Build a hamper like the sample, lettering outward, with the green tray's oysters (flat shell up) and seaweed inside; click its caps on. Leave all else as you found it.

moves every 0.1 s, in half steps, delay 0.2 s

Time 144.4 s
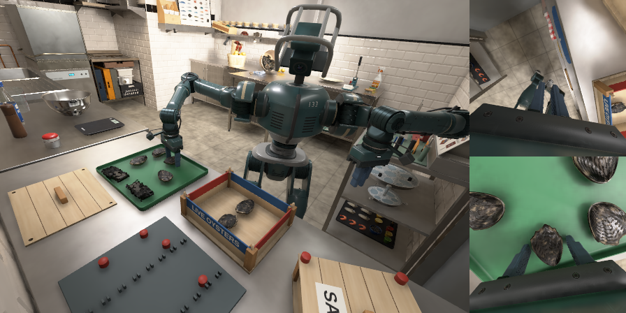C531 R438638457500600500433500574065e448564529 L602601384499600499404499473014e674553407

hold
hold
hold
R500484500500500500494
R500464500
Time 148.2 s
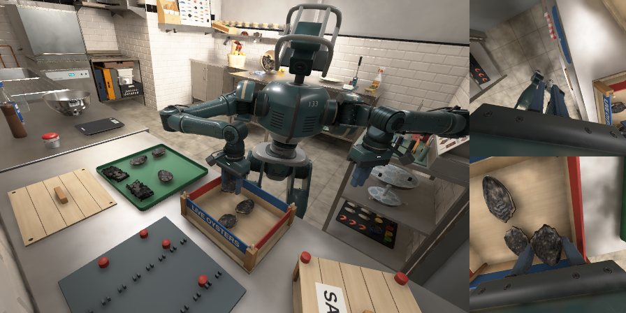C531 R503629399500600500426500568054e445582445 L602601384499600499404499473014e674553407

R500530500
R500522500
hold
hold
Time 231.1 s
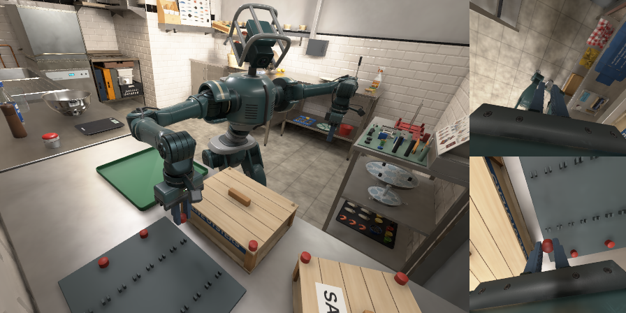C531 R476614353500600500432500426021e431574412 L613601466500600499450499413014e648553533

R603492530
R603492530
R603492530
R603490530
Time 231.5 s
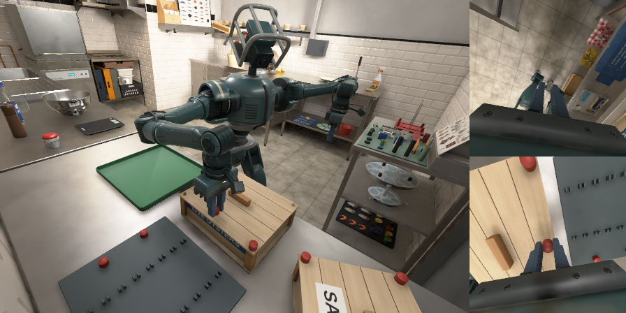C531 R498612359500600500432500426021e441575405 L613601466500600499450499413014e648553533

R601490530
R601490530
R603492530
R602492532500498498500e580482482
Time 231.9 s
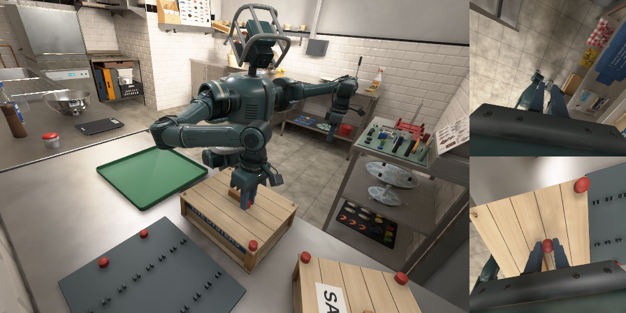C531 R520610365500600500432500426021e456575399 L613601466500600499450499413014e648553533

R600490532e575472487
R595490529
R587492526
R566494518
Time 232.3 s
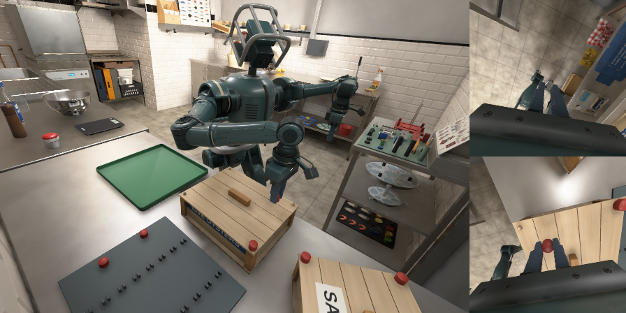C531 R541608371500600500433500426021e473571396 L613601466500600499450499413014e648553533

R545496513500500500500
R521498507
hold
hold
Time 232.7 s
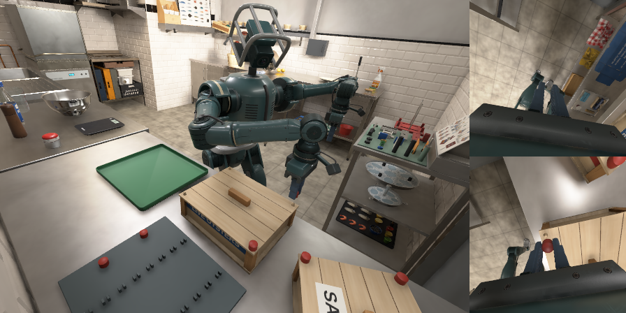C531 R552607374500600500433500426021e482570396 L613601466500600499450499413014e648553533

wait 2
R500520498
R503540496
R503542496
R500528498
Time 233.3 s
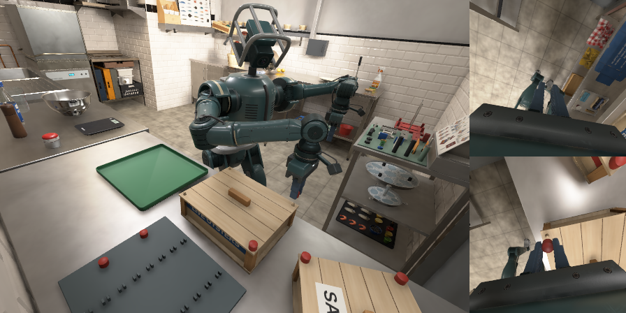C531 R552610374500600500433500426021e482572396 L613601466500600499450499413014e648553533

R500520500
R500520500
R500522500
R500518500
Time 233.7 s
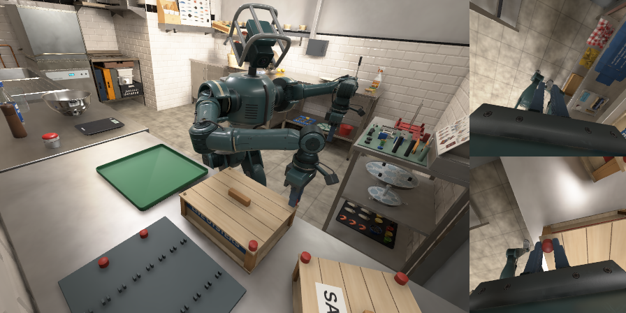C531 R552616374500600500433500426021e482575396 L613601466500600499450499413014e648553533

R498520500
R498524498
R498526500
hold
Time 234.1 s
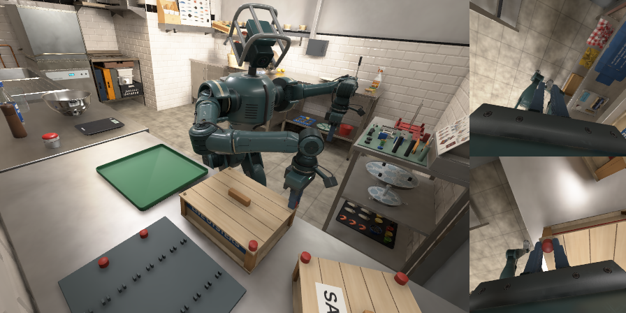C531 R552617374501600499433500426021e481575396 L613601466500600499450499413014e648553533

hold
R498510500
R498498500
R498494500
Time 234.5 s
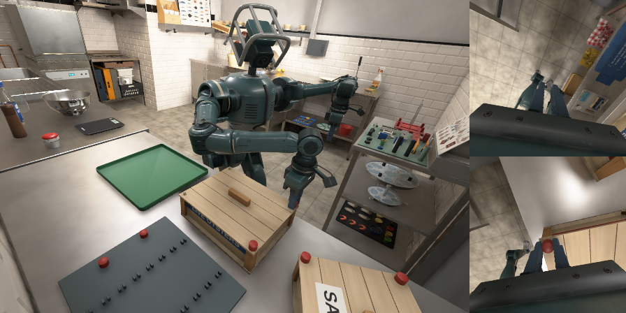C531 R552617374501600499433500426021e481575396 L613601466500600499450499413014e648553533

hold
hold
hold
R498494500500500500513
hold
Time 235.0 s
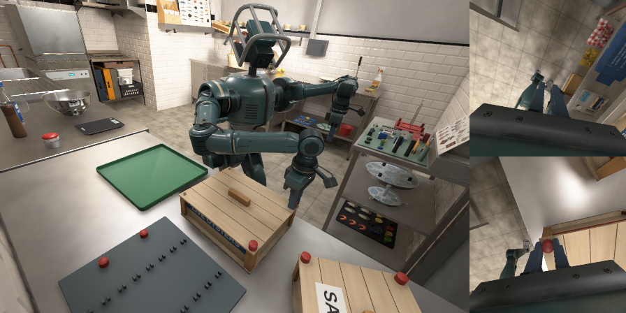C531 R552617374500600500433500426021e481575396 L613601466500600499450499413014e648553533

hold
hold
hold
hold
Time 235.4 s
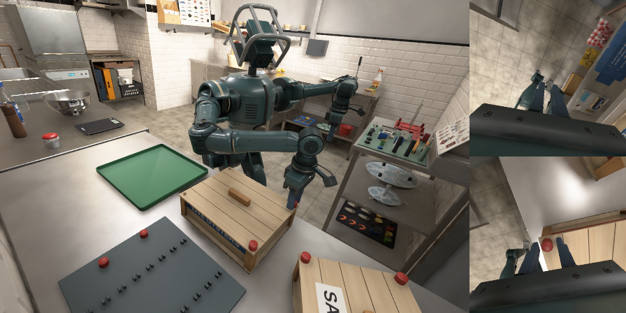C531 R552617374500600500433500426034e481575396 L613601466500600499450499413014e648553533

R500484500
R496468497
R471462490
R439470478
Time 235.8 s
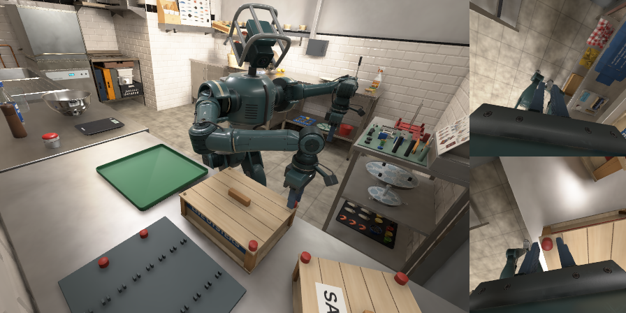C531 R552613373500600500433500426034e481573396 L613601466500600499450499413014e648553533

R413482471
R402494467500500500503
R398500466
R398500466
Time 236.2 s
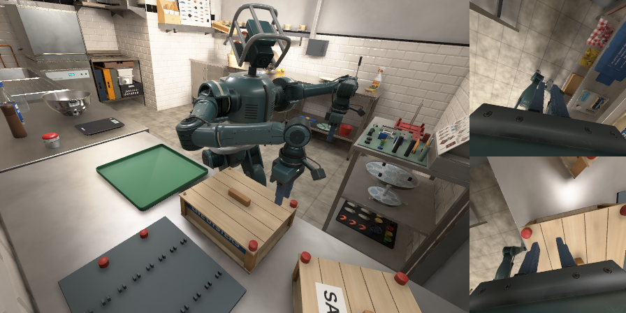C531 R535609368500600500433500426035e468572397 L613601466500600499450499413014e648553533

R398500466
R398502464
R398502464
R398500464500500502500
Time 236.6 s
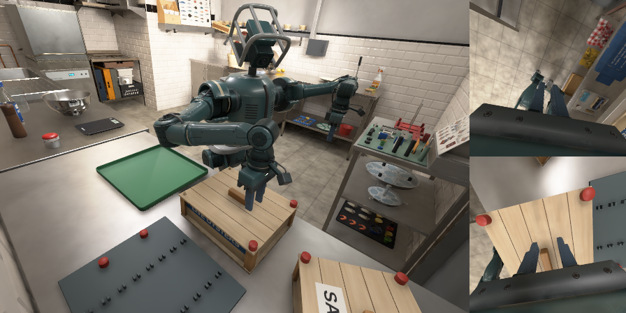C531 R513609361501600500433501426037e452573401 L613601466500600499450499413014e648553533

R398500464
R398500466500500502503
R398500466
R398500464
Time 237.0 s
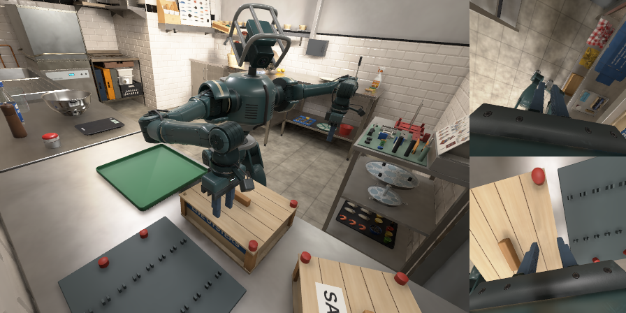C531 R492609355500600500433500426040e440572406 L613601466500600499450499413014e648553533

R398500464
R398500464
R398500464
R398500464
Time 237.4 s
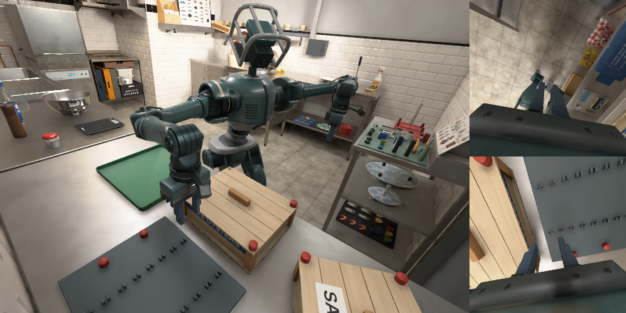C531 R470609348500600500433500426040e433572410 L613601466500600499450499413014e648553533

R398500464
R396500464
R396502464
R400508464
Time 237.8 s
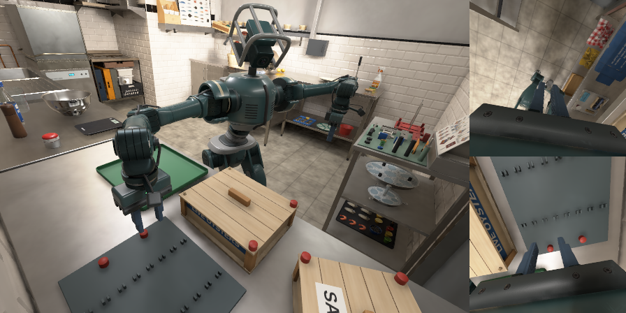C531 R448609341500600501433501426040e431571412 L613601466500600499450499413014e648553533

R410526466
R422546470498500502503
R444564479
R466572487
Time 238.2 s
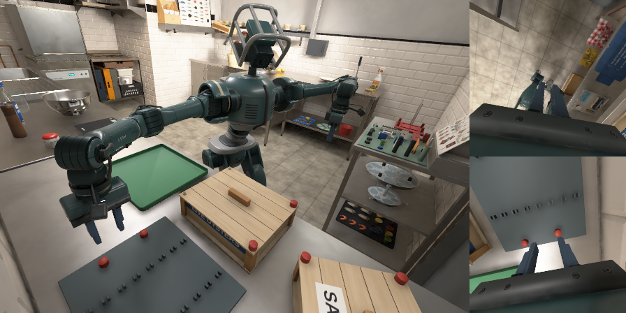C531 R428615335501600501433501426043e436571408 L613601466500600499450499413014e648553533

R485562492
R497544495
R500522498
R500508500500500500500
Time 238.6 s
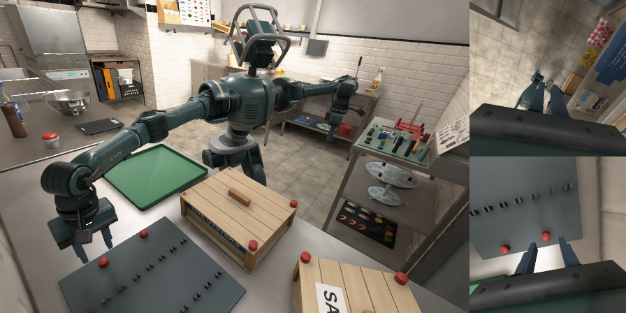C531 R424627333500600500433500426043e439574407 L613601466500600499450499413014e648553533

hold
hold
hold
R502510502500500500493
R503522505500500500489
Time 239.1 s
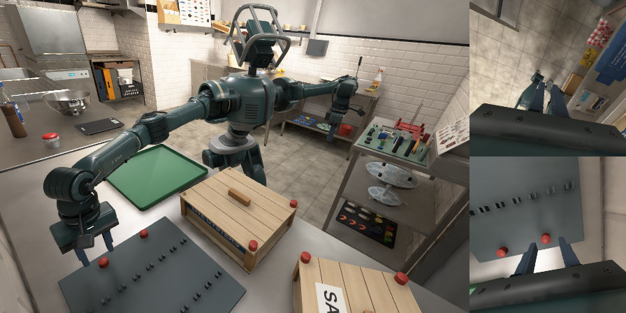C531 R424628333500600500433500426043e439575407 L613601466500600499450499413014e648553533

R503530505
R503534505
R502530502
R500524502
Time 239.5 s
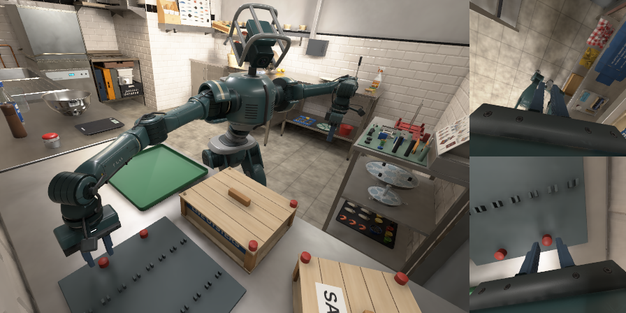C531 R424633334500600500433500426032e437577408 L613601466500600499450499413014e648553533

R500514500
hold
hold
R500500500500500500468
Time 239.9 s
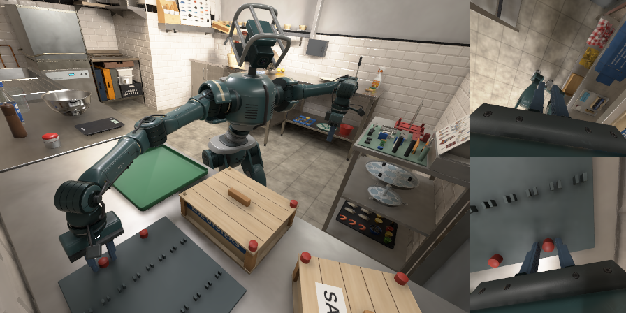C531 R424637334500600500433500426032e437579408 L613601466500600499450499413014e648553533

hold
hold
hold
hold
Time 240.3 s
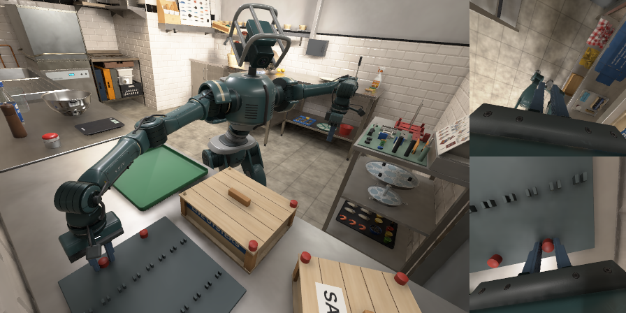C531 R424637334500600500433500426022e437579408 L613601466500600499450499413014e648553533

hold
R500484500
R504466503
R515458519
R531458535
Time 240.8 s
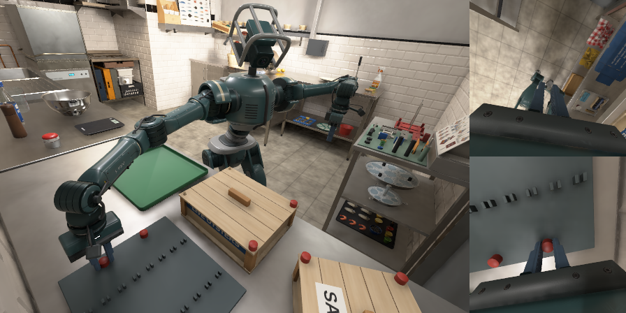C531 R424635334500600500433500426021e436577408 L613601466500600499450499413014e648553533

R545460551
R557460565
R565462575
R567462577
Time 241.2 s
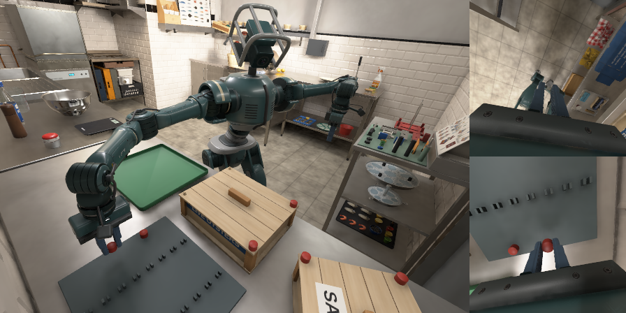C531 R431626342499600500433499426021e424574418 L613601466500600499450499413014e648553533

R567462577
R567462575502500498500
R567460575
R567460575
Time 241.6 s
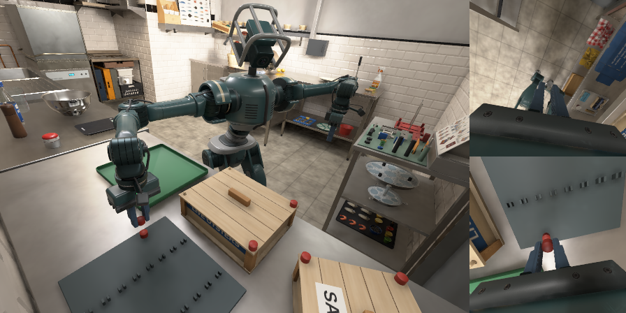C531 R446618357499600499433499426021e416570427 L613601466500600499450499413014e648553533

R566462573
R562466568
R552472557
R536478540
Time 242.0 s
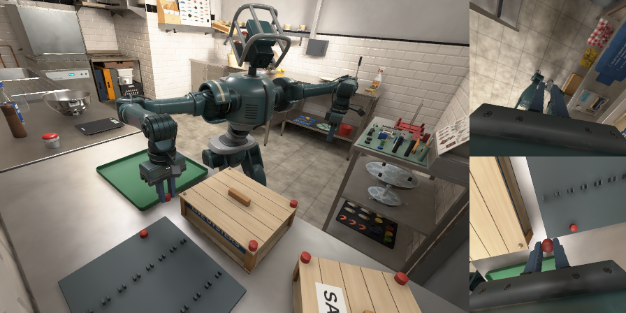C531 R460610372499600500433499426021e414569430 L613601466500600499450499413014e648553533

R521486523
R509496509
R504500503
hold
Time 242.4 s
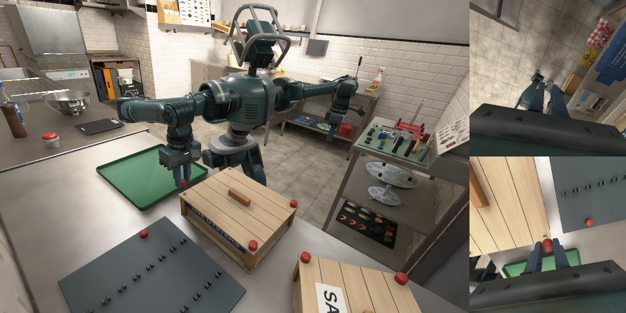C531 R466606380500600500433500426021e414569430 L613601466500600499450499413014e648553533

hold
hold
R500524500
R502546502
R500546502
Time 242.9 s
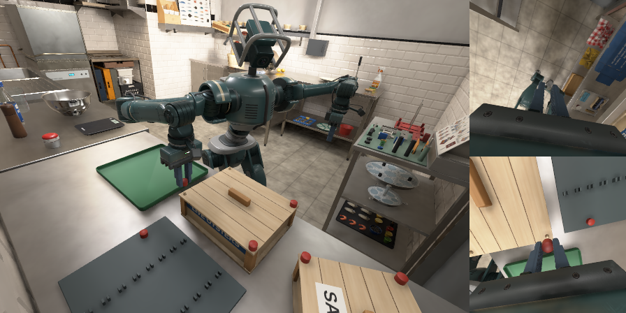C531 R467607380500600500433500426021e414569430 L613601466500600499450499413014e648553533

R500530502
R500522500
R500520500
R500520500
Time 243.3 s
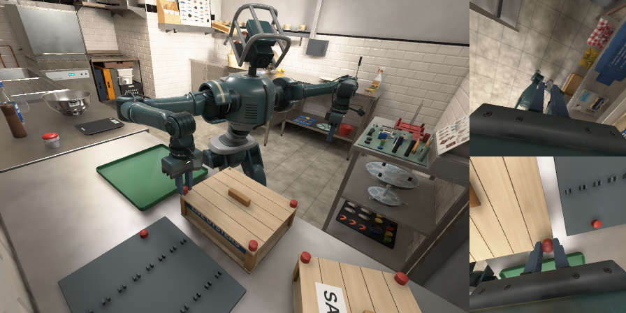C531 R467615380500600500433500426021e413568432 L613601466500600499450499413014e648553533

R500518500
R502522500
R502528500
hold
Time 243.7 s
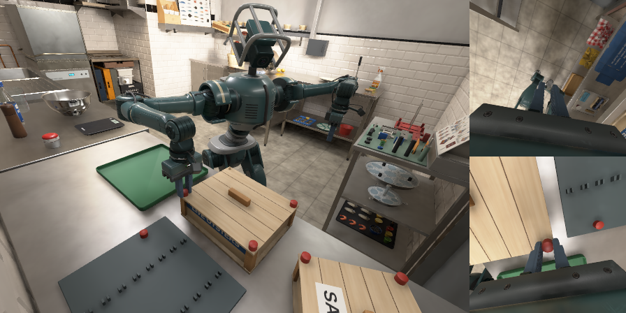C531 R466617380500600499433499426021e412568432 L613601466500600499450499413014e648553533

hold
hold
R502510500
R502498500
R502496500
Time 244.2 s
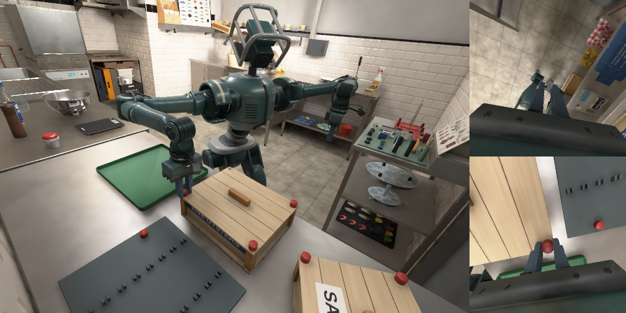C531 R467618380500600499433499426021e413568432 L613601466500600499450499413014e648553533

hold
hold
hold
R502496500500500500513
hold
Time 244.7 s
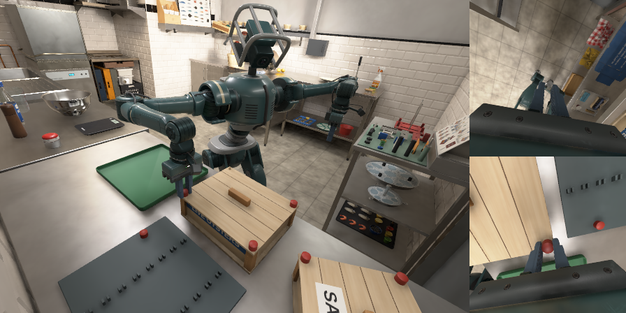C531 R467618380500600500433500426021e413568432 L613601466500600499450499413014e648553533

hold
hold
R498500500
hold
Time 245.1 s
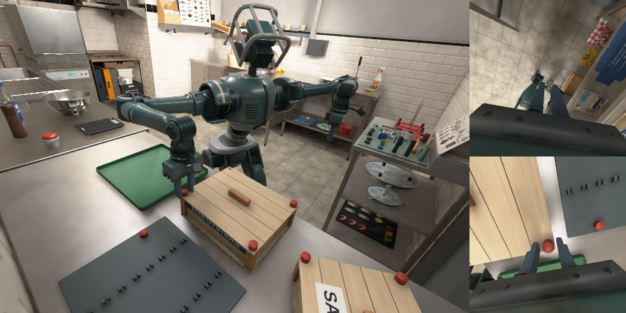C531 R467617380500600500433499426034e413568432 L613601466500600499450499413014e648553533

hold
hold
R500486500
R496472497
R482464483
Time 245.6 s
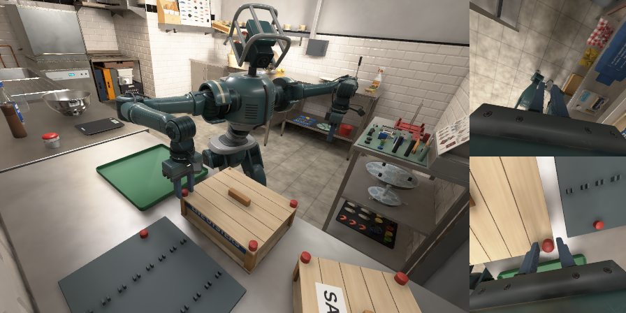C531 R467617380500600500433500426034e413568432 L613601466500600499450499413014e648553533

R465466466500500500504
R447480449
R435494437500500500506
R429508434
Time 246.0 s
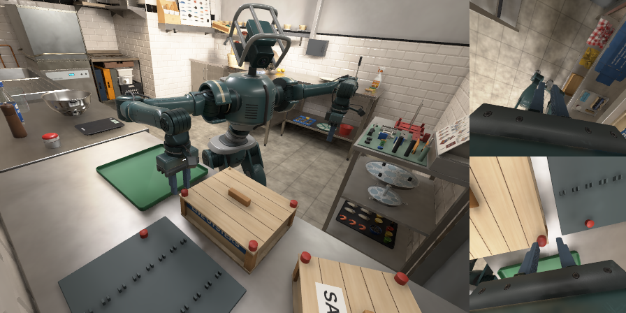C531 R462610375500600500433500426038e413568431 L613601466500600499450499413014e648553533

R431516435
R440534442
R452552454
R468564471
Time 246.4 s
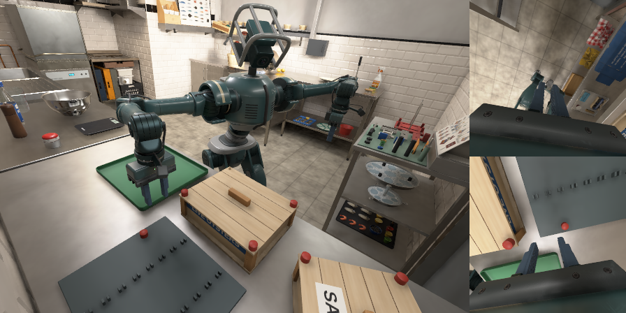C531 R447612362501600500433501426040e415569428 L613601466500600499450499413014e648553533

R482566483
R493556493
R498538498
R500518500
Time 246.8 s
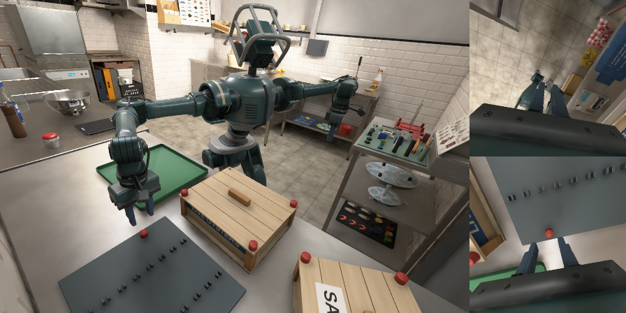C531 R441625357500600500433500426040e416570427 L613601466500600499450499413014e648553533

hold
hold
R500500500
hold
hold
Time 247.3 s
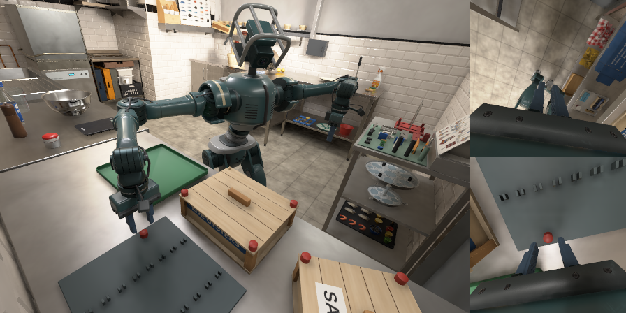C531 R441628357500600500433500426040e416570427 L613601466500600499450499413014e648553533

R500510500500500500496
R500522498500500500492
R500532498
R500536500
R500532500
R500524500
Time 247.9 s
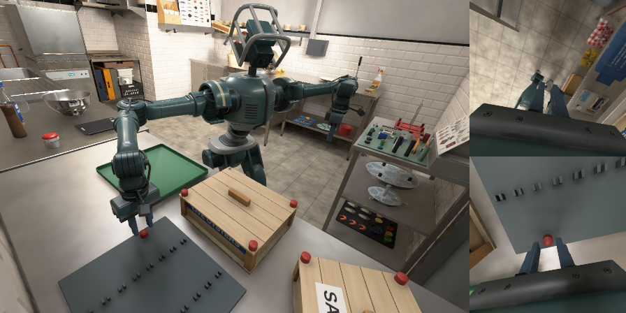C531 R441633356500600500433500426032e416571427 L613601466500600499450499413014e648553533

hold
R500504500
hold
R500500500500500500468
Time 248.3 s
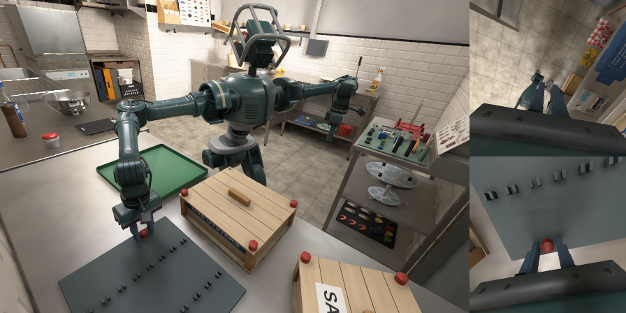C531 R441637356500600500433500426032e416572427 L613601466500600499450499413014e648553533

hold
hold
hold
hold
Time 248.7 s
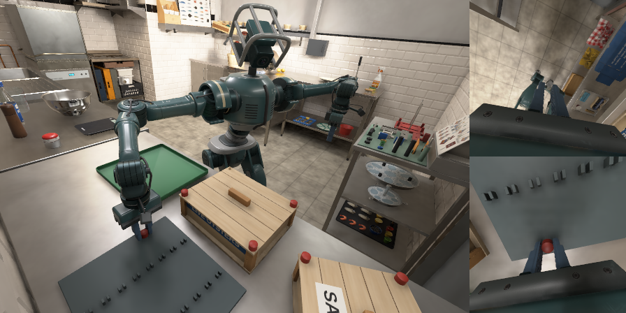C531 R441637356500600500433500426021e416572427 L613601466500600499450499413014e648553533

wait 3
R500484500
R500462500
R502438502
R507422509
